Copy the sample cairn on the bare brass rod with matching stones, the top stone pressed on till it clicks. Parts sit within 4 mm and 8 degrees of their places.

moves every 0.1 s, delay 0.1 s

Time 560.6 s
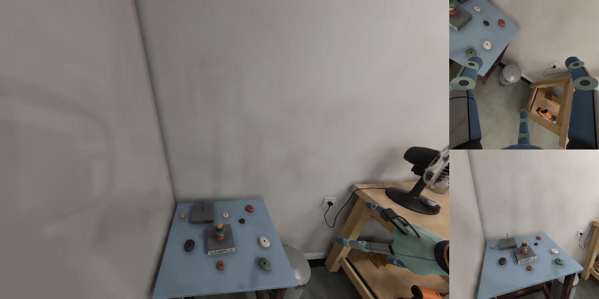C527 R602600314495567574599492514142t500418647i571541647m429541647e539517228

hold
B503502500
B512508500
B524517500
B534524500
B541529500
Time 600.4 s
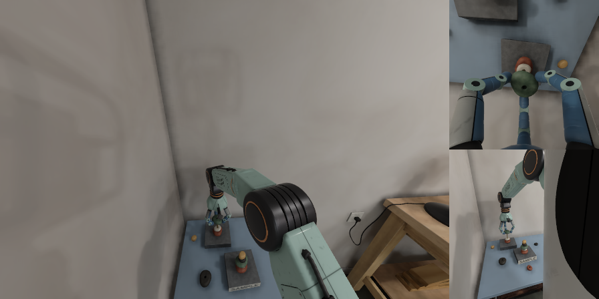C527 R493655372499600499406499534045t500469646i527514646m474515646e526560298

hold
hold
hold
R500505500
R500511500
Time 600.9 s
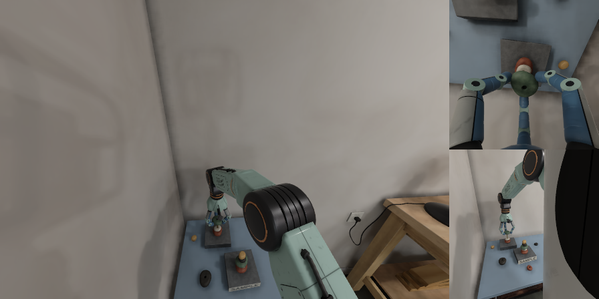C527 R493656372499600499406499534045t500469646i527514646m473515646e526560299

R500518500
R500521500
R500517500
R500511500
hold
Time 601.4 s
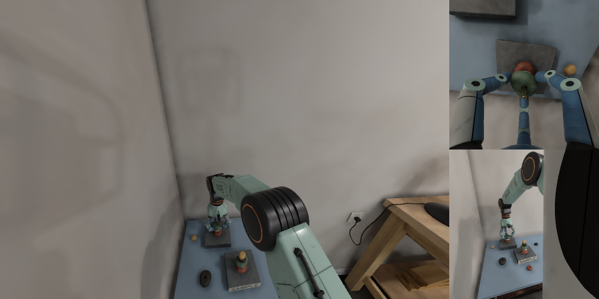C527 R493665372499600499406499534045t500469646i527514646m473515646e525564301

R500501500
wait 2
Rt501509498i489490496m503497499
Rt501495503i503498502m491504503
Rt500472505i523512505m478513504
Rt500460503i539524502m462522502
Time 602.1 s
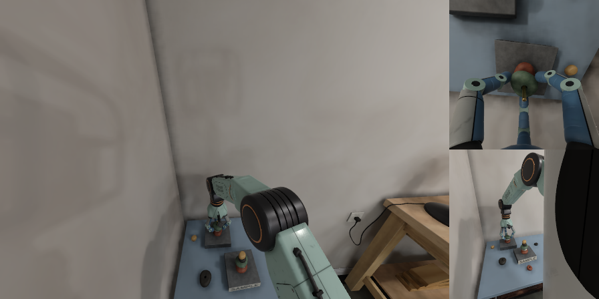C527 R493666372499600499406499534047t500467647i527514647m472515647e525565301

Rt500458497i535524499m464522498
Ri523516496
Rt500490497i512508496
Rt500496498m496503498
Rt500498499m498501499
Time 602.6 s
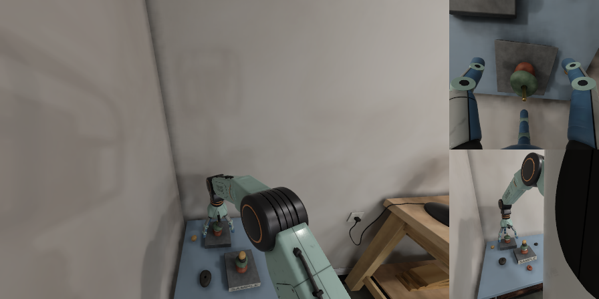C527 R493666372499600499406499534142t500420647i568539648m431540648e525565301

hold
R500498500t500507500i493496500m507496500
R500492500t500513500i490494500m510494500
R502484500t500512500i491494500m510494500
R508474498500499500500t500509499i492495499m509495499
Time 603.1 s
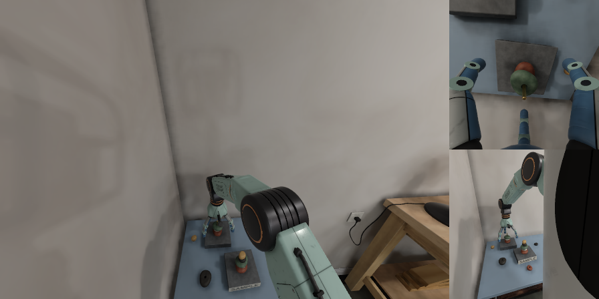C527 R493664372499600499406499534133t500425647i564537647m436537647e525564300

R519473495t500506500i491495500m509495500
R534486492500499499500t500504500i491495500m509495500
R545502490500498499500t500505500i490495500m510494500
R549512489500497500500t500506500i491495500m510494500
R551515488500497500500t500508500i491495500m510494500
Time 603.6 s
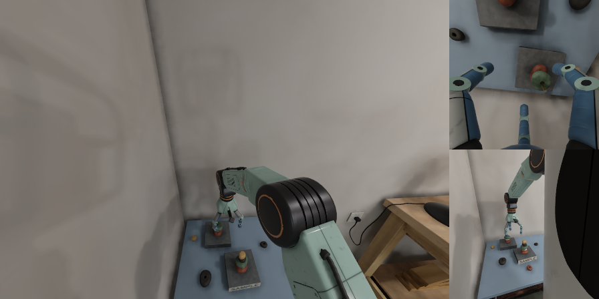C527 R507656369499600500405499532104t500437647i551530647m449529647e532554296

R550516488500498499500t500508500i490494500m510494499
R550516489500498499500t500508500i490494497m510494495
R550515489500498499500t500508500i490494493m510494491
R549517488500498499500t500508500i490494488m511494487
R542518490500498499500t500511495i491495488m504498494
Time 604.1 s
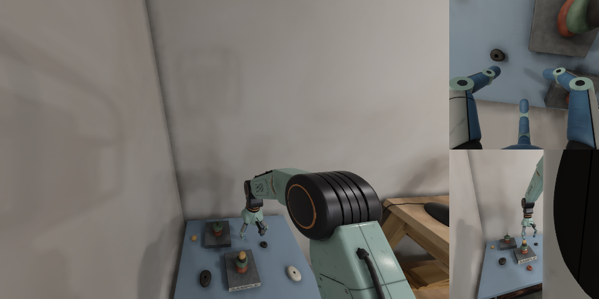C527 R535665362499600500404499527072t500449647i536521644m465520642e545548294

R535519492t500512492i497498494m504498494
R519518495500499500500t500512489i498499497
R507514498t500510493i499499499m502499499
R501507500t500505500i494497497m504498498
Rt500498503i499500500m500500499
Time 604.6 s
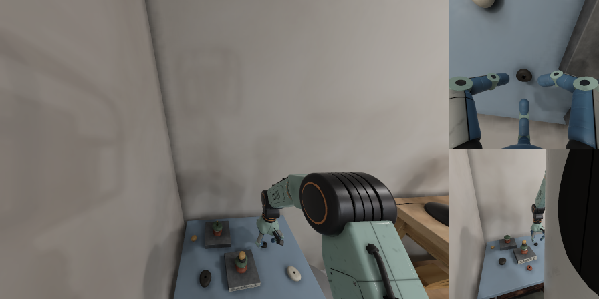C527 R549674359499600500403499525049t500466636i528516633m473516633e551550296

Rt500500497i501500500m499500499
Rt500501497i500499500m501499500
R500502500t500502496i499499500
R500507499501500499500i497499499m502499500
R500512499t500500499i499500501m500500501
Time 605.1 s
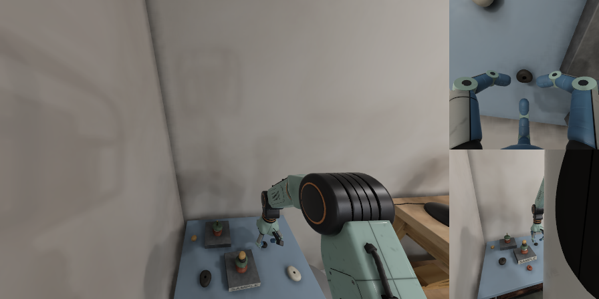C527 R549675359500600500403500525045t500468635i526515632m474515632e551551297

R500518500t500501499i498499500m501499500
R500520500500501500500t500500499i500500501m500500501
R500516500t500501499i498499499m502499499
R500511500t500500499i501500500m500501500
Rt500501499i498499499m502499499
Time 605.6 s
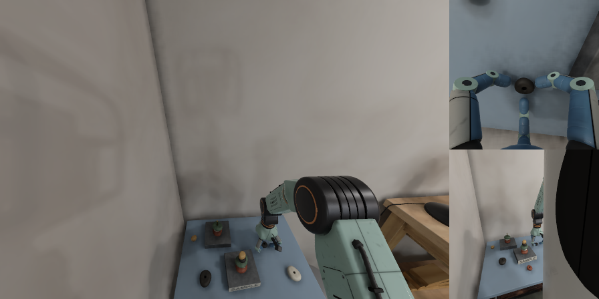C527 R549683358501600501403500526042t500469633i524514633m475514633e551555300

Rt500503499i495497498m505497498
Rt500506498i492495496m509495496
Rt500506498i492496496m508495496
Rt500505501i498499502m502499502
Ri502501504m498501504
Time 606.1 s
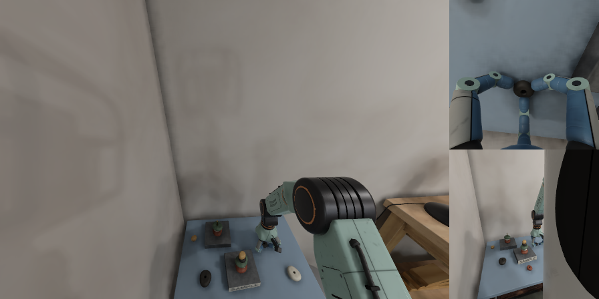C527 R549685358501600501403500526028t500474631i517510629m483510629e551556301

Rt500498502i502501503m497502503
Rt500500499i499499499m502499499
R500501500m502499498
Rt500504498i496498498m505497498
Rm503498499
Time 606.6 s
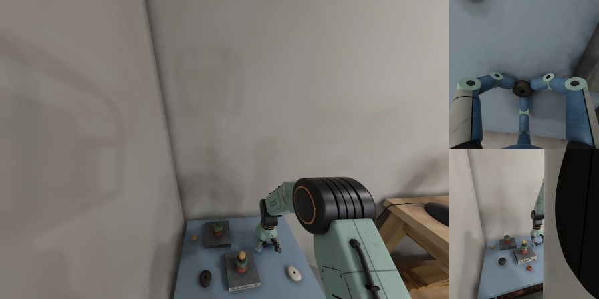C527 R549685358501600501403500526028t500475632i518510631m482510631e551556301

R500497500t500502500
R500494500
R499490500
R495485501
R483479504
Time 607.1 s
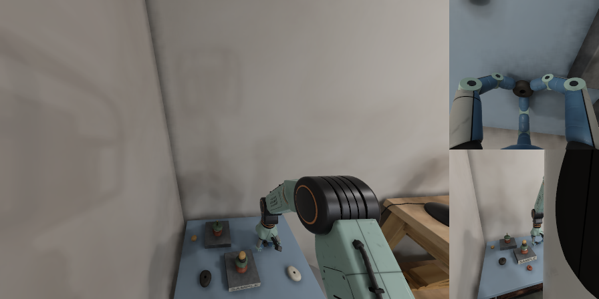C527 R549681358500600501403500526026t500476632i517510631m483510632e551555300

R471475506500501500500
R460474509500502500500
R455475511500502500500
R454477511500502501500
R453476511500502501500
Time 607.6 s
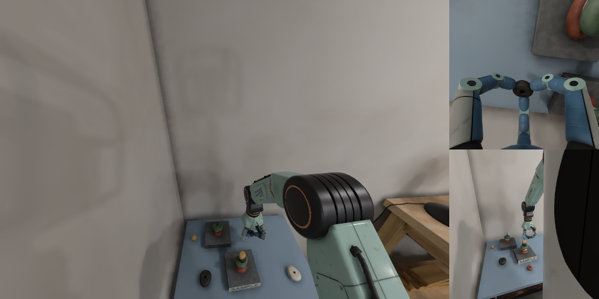C527 R530668363501600501404500528026t500476632i517510631m483510632e543551296

R453475510500502500500m503499499
R454476510500502500500t500502499
R454477511500502501500
R455479511500502501500i498499500
R458485510
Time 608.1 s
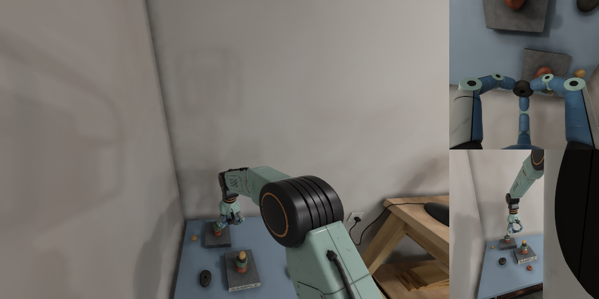C527 R505655369500600501405500532026t500476632i517510632m483510632e533553295

R466494508500501500500
R481505504
R494510502
R500507500i497498498
R501502500
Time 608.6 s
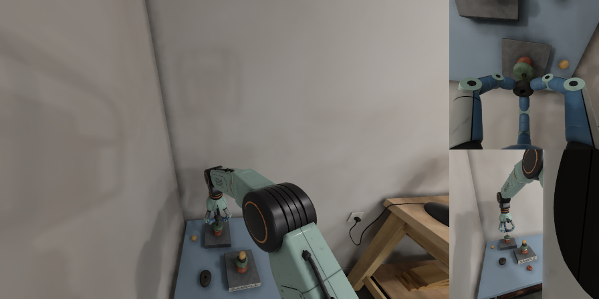C527 R493655372501600501406500533026t500476632i517510632m483510632e525559297

hold
R500500500
hold
R499502499499501501500
R499505498
R500506498
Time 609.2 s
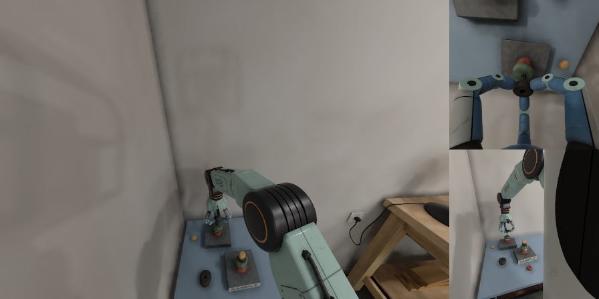C527 R493656372500600500406500534026t500476632i517509632m483510632e525559298

R500506499
R499504500
R499503500
R500502500
hold
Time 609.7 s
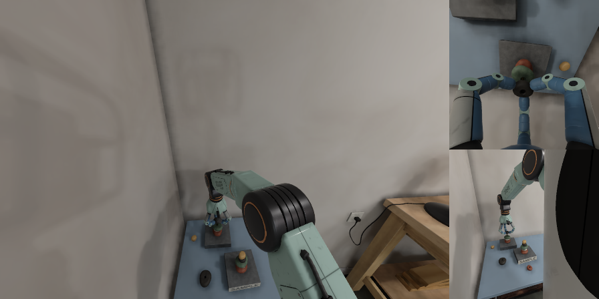C527 R493658371500600500406499534026t500476632i517509632m483510632e525560298

hold
R500506500
R500512500
R500513500
R500509500
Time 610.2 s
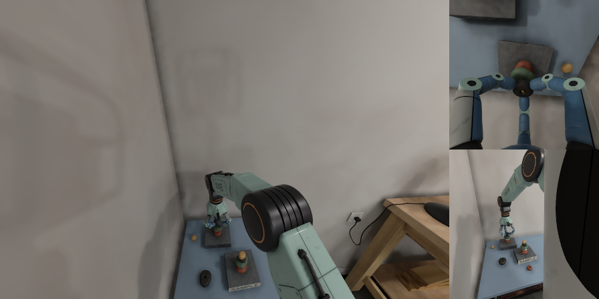C527 R493662371500600500406500534026t500476632i517509632m483510632e525561299

R500505500
hold
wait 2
R500499500t500501500i499500499m501499499
Rt500501500i499500500m501500500
R500499500t500498500i502501500m498501500
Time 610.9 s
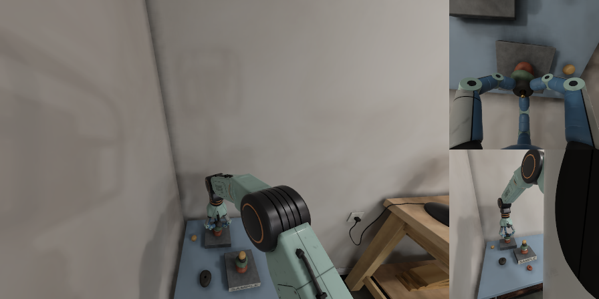C527 R493664371500600500406499534026t500476632i517509632m483510632e525562300

R500498500t500496500i503502500m497502500
R500492500
R497488499t500499500i503502500m497502500
R485492497501504501500t500501500
R471501495501508502500i502501500
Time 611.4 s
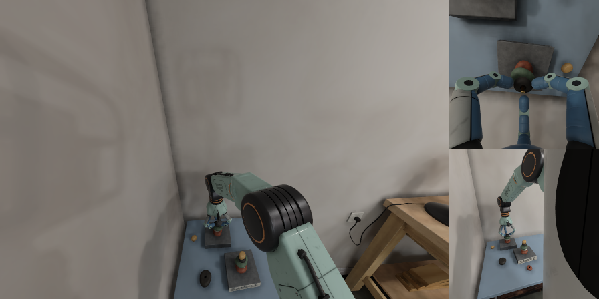C527 R492661371499600500406499534033t500473632i520511632m480512632e525561299

R461514494501510502500
R457525493501511502500m499500500
R458528493501511502500
R463525494501510502500
R473519495501507501500
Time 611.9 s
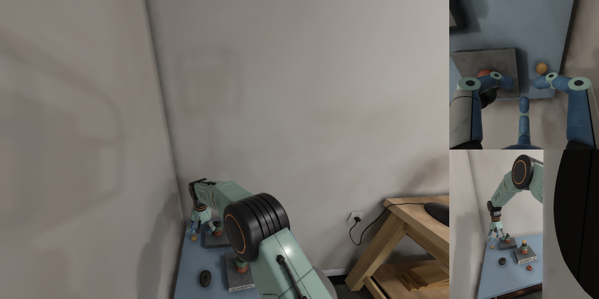C527 R473669368497600502414496550035t500474632i522512632m478513632e515569299

R484511497501504501500
R493505499
hold
R500500500
hold
R500501500i501501500
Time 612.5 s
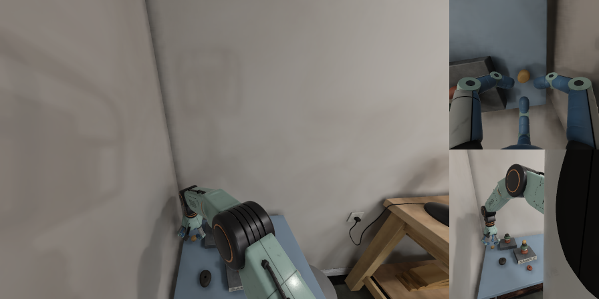C527 R464674367496600504418494557035t500474632i522512632m478513632e510574299

R500505500
R500511500
R500517500
R500520500
R500517500
